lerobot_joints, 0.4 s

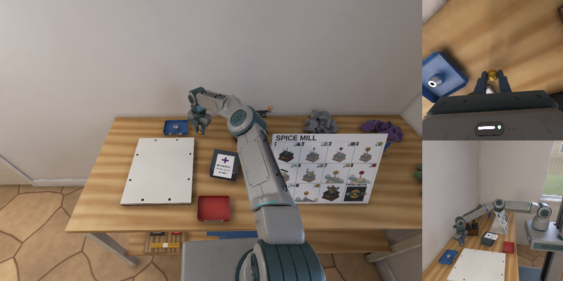R joints 2 83 50 44 -54 69 -119, 741 167 36, 0 0 -100, -47 -88 0, 23. Torso joints 591. Base. Head -3 49. Camera 2 146 800, 66 -3 -75, -5 -100 0
{"j1.pos": 2.3, "j2.pos": 82.9, "j3.pos": 49.7, "j4.pos": 44.1, "j5.pos": -54.1, "j6.pos": 68.8, "j7.pos": -119.5, "grip.pos": 21, "t1.pos": 591.1, "forward.pos": 0.0, "left.pos": 0.0, "turn_left.pos": 0.0, "pan.pos": -2.9, "tilt.pos": 48.7}

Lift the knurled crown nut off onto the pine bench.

{"j1.pos": 2.0, "j2.pos": 84.1, "j3.pos": 49.1, "j4.pos": 43.8, "j5.pos": -54.2, "j6.pos": 67.7, "j7.pos": -119.4, "grip.pos": 0, "t1.pos": 591.1, "forward.pos": 0.0, "left.pos": 0.0, "turn_left.pos": 0.0, "pan.pos": -2.9, "tilt.pos": 48.6}
